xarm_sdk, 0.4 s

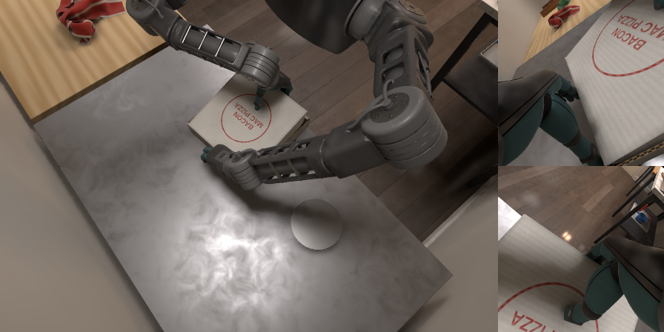R 221 61 919, 23 2 -97, -97 -6 -23, 67, tips 15 6 124, 21 88 125, 4 88 125, -13 88 122. L 437 123 861, -1 0 -100, -7 100 0, 96, tips 15 12 123, 21 -101 125, 4 -106 125, -13 -107 122. Base. Camera 649 450 1782, -26 -29 -92, -74 67 0
right.set_servo_cartesian([220.5, 61.0, 919.0, -166.6, 0.0, -86.3])
right.set_gripper_position(593)
right.move_thumb(14.8, 6.0, 124.3)
right.move_index(21.0, 87.9, 125.1)
right.move_middle(4.1, 87.9, 125.2)
right.move_ring(-12.7, 88.5, 121.8)
left.set_servo_cartesian([436.6, 122.9, 861.4, -179.8, -0.9, -176.2])
left.set_gripper_position(850)
left.move_thumb(15.0, 12.2, 122.8)
left.move_index(20.7, -100.7, 125.5)
left.move_middle(4.0, -106.3, 125.3)
left.move_ring(-12.5, -107.0, 121.7)
base.move(0.0, 0.0, 0.0)

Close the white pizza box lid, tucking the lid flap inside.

right.set_servo_cartesian([204.5, 59.4, 899.9, -173.6, 0.1, -86.2])
right.set_gripper_position(615)
right.move_thumb(15.1, 3.4, 124.1)
right.move_index(21.0, 87.4, 126.1)
right.move_middle(4.1, 87.2, 125.4)
right.move_ring(-12.7, 89.6, 121.8)
left.set_servo_cartesian([437.0, 123.1, 861.4, -179.8, -0.8, -176.4])
left.move_thumb(15.0, 12.1, 122.9)
left.move_index(21.8, -96.1, 126.7)
left.move_middle(4.0, -106.0, 125.2)
left.move_ring(-12.5, -106.4, 121.7)
